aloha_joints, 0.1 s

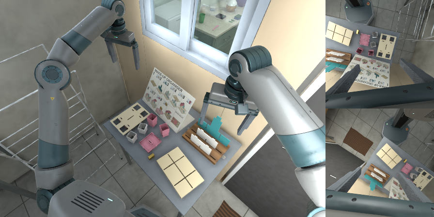R joints 154 32 -120 88 141 -103 43, 485 -216 580, 0 0 -100, -8 100 0, 118. L joints 138 20 -134 46 137 -106 15, 675 302 550, 0 0 -100, 0 100 0, 128. Torso joints 737. Base. Camera 111 -179 1088, 55 27 -79, 43 -91 -2
[2.413, 0.349, -2.337, 0.810, 2.387, -1.856, 0.269, 1.00, 2.695, 0.552, -2.087, 1.529, 2.465, -1.802, 0.747, 0.92, 0.737, 0.000, 0.000, 0.000]

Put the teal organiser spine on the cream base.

[2.410, 0.348, -2.337, 0.805, 2.387, -1.857, 0.267, 1.00, 2.568, 0.545, -2.057, 1.485, 2.372, -1.765, 0.534, 0.83, 0.737, 0.000, 0.000, 0.000]
